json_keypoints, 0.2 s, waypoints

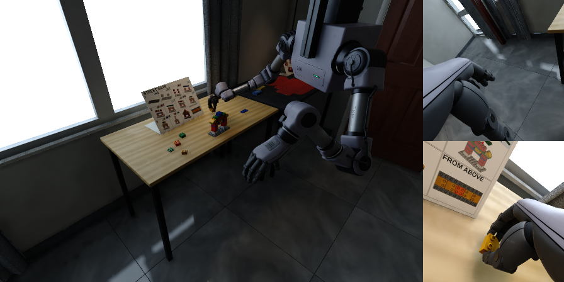R 341 -653 50, 0 -1 -100, 26 -97 1, 25, tips 14 27 124, 22 67 125, 5 67 125, -12 41 58, -27 39 53. L 460 340 288, 0 0 -100, -100 0 0, 96, tips 15 12 123, 26 -105 124, 5 -106 125, -16 -106 122, -40 -102 103. Base. Camera 777 843 789, -23 -80 -55, -96 28 -1
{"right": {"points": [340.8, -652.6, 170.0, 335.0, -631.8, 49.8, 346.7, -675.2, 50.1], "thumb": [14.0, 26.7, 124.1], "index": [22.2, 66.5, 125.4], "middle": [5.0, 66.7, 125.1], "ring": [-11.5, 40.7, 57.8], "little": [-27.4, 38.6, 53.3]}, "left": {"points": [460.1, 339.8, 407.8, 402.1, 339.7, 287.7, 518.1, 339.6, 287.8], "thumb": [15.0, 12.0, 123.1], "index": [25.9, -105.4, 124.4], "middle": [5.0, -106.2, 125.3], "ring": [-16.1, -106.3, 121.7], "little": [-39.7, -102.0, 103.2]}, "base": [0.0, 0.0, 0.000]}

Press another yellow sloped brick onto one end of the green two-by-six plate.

{"right": {"points": [338.1, -606.9, 205.9, 334.2, -592.5, 85.8, 341.5, -621.7, 85.9], "thumb": [20.6, 70.5, 102.5], "index": [20.3, 42.4, 115.6], "middle": [5.0, 43.7, 114.3], "ring": [-11.5, 41.5, 56.7], "little": [-27.3, 39.4, 51.8]}, "left": {"points": [459.8, 339.7, 408.6, 401.9, 339.6, 288.6, 517.9, 339.6, 288.7]}, "base": [-0.6, -0.1, 0.000]}
